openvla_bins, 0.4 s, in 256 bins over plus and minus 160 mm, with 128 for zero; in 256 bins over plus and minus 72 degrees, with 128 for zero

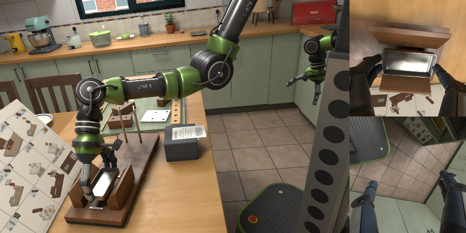R 619 -116 1189, -14 66 74, -58 -66 47, 126, tips 0 -75 146, 12 74 147, -12 74 147. L -202 173 673, 12 87 47, -18 49 -85, 105, tips 0 62 145, 12 -60 146, -12 -60 146. Base. Camera 1386, -11 -87 -47

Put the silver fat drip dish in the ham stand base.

128 128 128 128 128 128 255 128 128 128 128 128 128 128 128 128 130 141 134 128 128 128 182 128 127 128 128 127 128 128 127 128 128 128 128
